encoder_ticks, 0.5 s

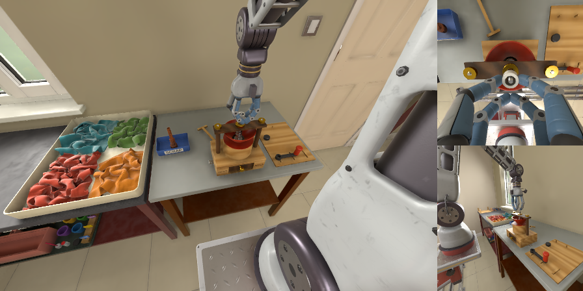R joints 0 7 120 0 54 90, 710 0 263, -1 0 -100, 0 -100 0, 22, tips 19 -18 146, 18 20 146, -18 6 145, -18 -5 145. Torso joints 372. Camera 304 174 583, 67 -14 -73, -21 -98 0
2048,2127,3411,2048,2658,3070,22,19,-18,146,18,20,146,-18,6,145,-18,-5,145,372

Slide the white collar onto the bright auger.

2048,2131,3417,2048,2647,3070,7,19,-6,142,18,3,140,-18,-8,138,-18,8,138,372
